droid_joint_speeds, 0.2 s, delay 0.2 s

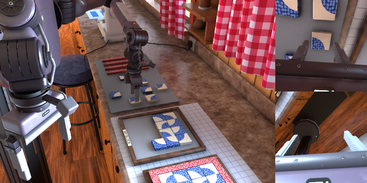R joints -22 140 24 101 -71 43 130, 469 -335 361, 0 0 -100, 0 -100 0, 110. L joints 80 87 -109 122 -65 -16 -16, 309 358 50, 0 0 -100, 67 -74 0, 60. Torso joints 906. Base. Camera 826 -625 762, -39 76 -53, 90 44 -2

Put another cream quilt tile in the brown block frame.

[0.00, 0.00, 0.00, 0.00, 0.00, 0.00, 0.00, 0.00, -0.10, -0.07, -0.05, -0.09, 0.14, -0.05, -0.05, 0.46, 0.000, 0.000, 0.000, 0.00]
